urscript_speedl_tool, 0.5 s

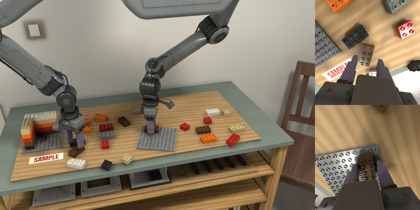R -34 752 1092, 0 100 0, 13 0 99, 45. L -337 721 951, 0 100 0, 88 0 -48, 48. Base. Camera 787, -1 50 86, 100 1 0

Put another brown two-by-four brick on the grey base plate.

speedl(in_tool([-0.001, 0.001, -0.021, 0.00, 0.01, 0.00]), a=5) # right
rq_move(129) # right
speedl(in_tool([0.001, -0.003, 0.020, -0.02, -0.01, 0.03]), a=5) # left
rq_move(125) # left
set_base([0.000, 0.000, 0.000])
